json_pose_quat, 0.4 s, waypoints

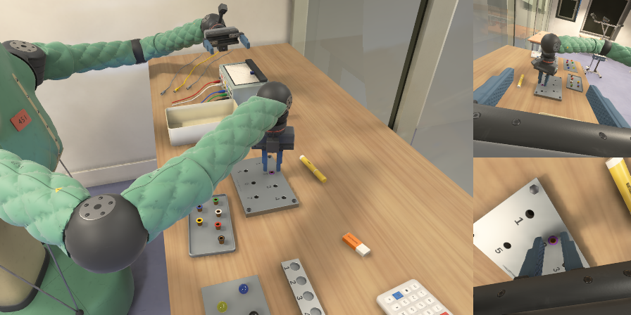R 843 -205 35, 0 0 -100, 98 -21 0, 26. L 773 142 266, 18 -98 -7, -98 -18 -1, 110. Camera 668 -947 623, 8 80 -59, 99 -13 -4
{"right": {"position": [0.843, -0.205, 0.035], "rotation": [0.000, -0.778, -0.629, -0.002], "gripper": 0.026}, "left": {"position": [0.773, 0.142, 0.266], "rotation": [0.434, 0.558, -0.473, 0.526], "gripper": 0.110}}

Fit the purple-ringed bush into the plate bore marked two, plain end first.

{"right": {"position": [0.843, -0.209, 0.082], "rotation": [0.061, -0.774, -0.625, -0.077], "gripper": 0.086}, "left": {"rotation": [0.433, 0.557, -0.474, 0.526]}}
